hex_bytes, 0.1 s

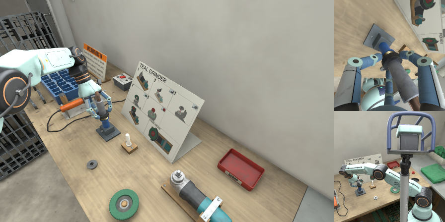R -288 537 603, 33 91 -26, 71 -42 -56, 47, tips 0 -27 146, 31 16 148, -29 16 148. Base. Camera 664, 1 66 75, 100 -1 0

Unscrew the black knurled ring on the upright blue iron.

800800800800800800CBC8008967BF74E79579D8B679F79F800800800
